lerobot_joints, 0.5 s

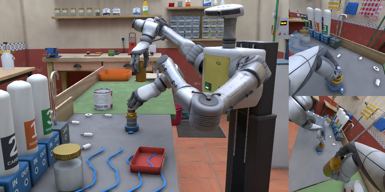R joints 125 93 -101 129 -78 55 -148, 443 -201 252, 0 0 -100, 87 49 0, 46, tips 14 20 134, 26 82 135, 7 82 135, -11 47 60. L joints 64 42 -48 130 -146 94 -55, 554 -6 122, 31 -61 -73, -89 -45 0, 0, tips 17 -39 134, 18 -63 135, 7 -48 74, -11 -44 65. Torso joints 667. Base. Camera 900 1162 457, -32 -92 -23, -94 33 -1
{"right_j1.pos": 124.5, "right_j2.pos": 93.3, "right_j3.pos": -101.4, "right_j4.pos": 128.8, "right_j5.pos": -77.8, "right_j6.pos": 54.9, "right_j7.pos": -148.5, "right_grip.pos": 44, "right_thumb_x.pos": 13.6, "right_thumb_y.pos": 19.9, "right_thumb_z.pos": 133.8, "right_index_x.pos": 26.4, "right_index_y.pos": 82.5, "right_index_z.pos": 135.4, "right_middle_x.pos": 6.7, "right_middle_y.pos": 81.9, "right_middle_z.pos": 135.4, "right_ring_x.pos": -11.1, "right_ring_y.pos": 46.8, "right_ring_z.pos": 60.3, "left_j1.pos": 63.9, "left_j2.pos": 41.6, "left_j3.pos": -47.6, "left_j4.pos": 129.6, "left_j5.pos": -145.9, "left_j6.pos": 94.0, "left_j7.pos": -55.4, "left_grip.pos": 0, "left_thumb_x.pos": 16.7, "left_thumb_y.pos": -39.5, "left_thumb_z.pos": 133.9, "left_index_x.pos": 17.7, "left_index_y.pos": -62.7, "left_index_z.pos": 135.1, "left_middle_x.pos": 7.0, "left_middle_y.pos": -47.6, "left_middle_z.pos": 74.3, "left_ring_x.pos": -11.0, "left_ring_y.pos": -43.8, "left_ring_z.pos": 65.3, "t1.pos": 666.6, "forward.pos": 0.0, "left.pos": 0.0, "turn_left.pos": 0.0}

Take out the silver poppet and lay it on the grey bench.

{"right_j1.pos": 124.7, "right_j2.pos": 93.2, "right_j3.pos": -101.3, "right_j4.pos": 128.8, "right_j5.pos": -77.7, "right_j6.pos": 55.1, "right_j7.pos": -148.5, "right_grip.pos": 30, "right_thumb_x.pos": 15.5, "right_thumb_y.pos": 62.8, "right_thumb_z.pos": 117.8, "right_index_x.pos": 23.0, "right_index_y.pos": 58.5, "right_index_z.pos": 129.4, "right_middle_x.pos": 6.5, "right_middle_y.pos": 60.7, "right_middle_z.pos": 128.4, "right_ring_x.pos": -11.1, "right_ring_y.pos": 46.9, "right_ring_z.pos": 60.3, "left_j1.pos": 60.7, "left_j2.pos": 48.0, "left_j3.pos": -44.0, "left_j4.pos": 135.4, "left_j5.pos": -142.8, "left_j6.pos": 93.3, "left_j7.pos": -55.7, "left_grip.pos": 0, "left_thumb_x.pos": 18.5, "left_thumb_y.pos": -55.9, "left_thumb_z.pos": 128.2, "left_index_x.pos": 20.0, "left_index_y.pos": -47.6, "left_index_z.pos": 129.2, "left_middle_x.pos": 7.1, "left_middle_y.pos": -47.7, "left_middle_z.pos": 68.5, "left_ring_x.pos": -11.1, "left_ring_y.pos": -45.9, "left_ring_z.pos": 60.4, "t1.pos": 666.2, "forward.pos": 0.0, "left.pos": 0.0, "turn_left.pos": 0.0}
